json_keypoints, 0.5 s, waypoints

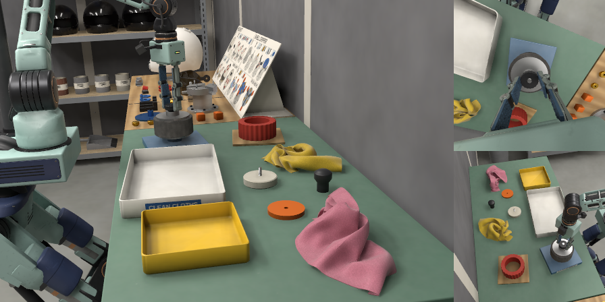R 387 130 141, 0 1 -100, -59 81 0, 43. Base. Camera 378 -1388 480, 11 94 -31, 99 -12 -4
{"arm": {"points": [386.8, 129.4, 261.4, 405.4, 104.7, 141.3, 368.6, 155.5, 141.5]}, "base": [0.0, 0.0, 0.000]}

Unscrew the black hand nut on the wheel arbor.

{"arm": {"points": [385.9, 131.2, 260.6, 411.8, 135.5, 140.5, 359.6, 126.9, 140.6]}, "base": [0.1, 0.0, 0.000]}
